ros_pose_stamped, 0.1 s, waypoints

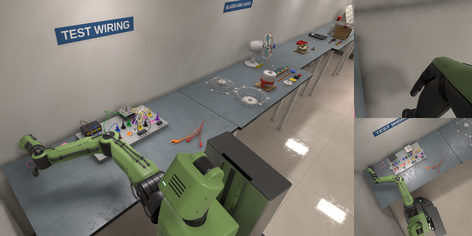R 371 -810 104, -34 -76 -55, 67 -61 43, 15, tips 15 26 124, 15 68 126, 6 44 74, -10 40 66. Base. Camera 327 235 957, -49 -63 -61, -82 56 9
pose: {position: {x: 0.3708, y: -0.8104, z: 0.1042}, orientation: {x: 0.840, y: 0.266, z: -0.312, w: 0.356}}
gripper: {position: 0.0146}
thumb: {thumb_x: 0.0153, thumb_y: 0.0261, thumb_z: 0.1241}
index: {index_x: 0.0151, index_y: 0.0680, index_z: 0.1255}
middle: {middle_x: 0.0060, middle_y: 0.0435, middle_z: 0.0741}
ring: {ring_x: -0.0099, ring_y: 0.0402, ring_z: 0.0659}
base: {forward: 0.0000, left: 0.0000, turn_left: 0.000}

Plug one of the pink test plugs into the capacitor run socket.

pose: {position: {x: 0.3230, y: -0.8050, z: 0.0957}, orientation: {x: 0.865, y: 0.179, z: -0.370, w: 0.287}}
gripper: {position: 0.0154}
thumb: {thumb_x: 0.0154, thumb_y: 0.0257, thumb_z: 0.1243}
index: {index_x: 0.0152, index_y: 0.0679, index_z: 0.1248}
middle: {middle_x: 0.0058, middle_y: 0.0437, middle_z: 0.0741}
ring: {ring_x: -0.0100, ring_y: 0.0403, ring_z: 0.0646}
